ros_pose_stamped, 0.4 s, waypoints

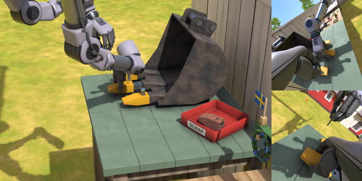R 446 -36 38, -1 -1 -100, 56 83 -1, 34, tips 15 22 124, 23 71 126, 5 71 125, -13 70 122, -33 70 109. L 497 103 151, 7 -10 -99, 2 99 -10, 6, tips 14 -36 124, 21 -57 126, 5 -57 125, -11 -51 122, -29 -53 110. Base. Camera -768 -1221 879, 66 60 -45, 67 -74 0
right_pose: {position: {x: 0.4460, y: -0.0357, z: 0.0377}, orientation: {x: -0.293, y: -0.956, z: 0.004, w: 0.003}}
right_gripper: {position: 0.0341}
right_thumb: {thumb_x: 0.0151, thumb_y: 0.0217, thumb_z: 0.1243}
right_index: {index_x: 0.0226, index_y: 0.0708, index_z: 0.1256}
right_middle: {middle_x: 0.0050, middle_y: 0.0708, middle_z: 0.1254}
right_ring: {ring_x: -0.0129, ring_y: 0.0705, ring_z: 0.1216}
right_little: {little_x: -0.0328, little_y: 0.0696, little_z: 0.1091}
left_pose: {position: {x: 0.4972, y: 0.1030, z: 0.1506}, orientation: {x: 0.008, y: 0.998, z: -0.050, w: 0.037}}
left_gripper: {position: 0.0061}
left_thumb: {thumb_x: 0.0142, thumb_y: -0.0361, thumb_z: 0.1244}
left_index: {index_x: 0.0213, index_y: -0.0570, index_z: 0.1257}
left_middle: {middle_x: 0.0050, middle_y: -0.0574, middle_z: 0.1255}
left_ring: {ring_x: -0.0111, ring_y: -0.0512, ring_z: 0.1221}
left_little: {little_x: -0.0292, little_y: -0.0527, little_z: 0.1096}
base: {forward: 0.0000, left: 0.0000, turn_left: 0.000}

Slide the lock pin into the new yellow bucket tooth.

right_pose: {position: {x: 0.4512, y: -0.0394, z: 0.0399}, orientation: {x: -0.293, y: -0.956, z: 0.004, w: 0.002}}
right_gripper: {position: 0.0195}
right_thumb: {thumb_x: 0.0222, thumb_y: 0.0764, thumb_z: 0.0931}
right_index: {index_x: 0.0196, index_y: 0.0379, index_z: 0.1116}
right_middle: {middle_x: 0.0050, middle_y: 0.0529, middle_z: 0.1190}
right_ring: {ring_x: -0.0119, ring_y: 0.0615, ring_z: 0.1196}
right_little: {little_x: -0.0338, little_y: 0.0655, little_z: 0.1085}
left_pose: {position: {x: 0.4977, y: 0.1030, z: 0.1510}, orientation: {x: 0.008, y: 0.998, z: -0.050, w: 0.037}}
left_gripper: {position: 0.0000}
left_thumb: {thumb_x: 0.0172, thumb_y: -0.0521, thumb_z: 0.1185}
left_index: {index_x: 0.0203, index_y: -0.0470, index_z: 0.1221}
left_middle: {middle_x: 0.0050, middle_y: -0.0462, middle_z: 0.1193}
left_ring: {ring_x: -0.0112, ring_y: -0.0512, ring_z: 0.1221}
left_little: {little_x: -0.0295, little_y: -0.0531, little_z: 0.1097}
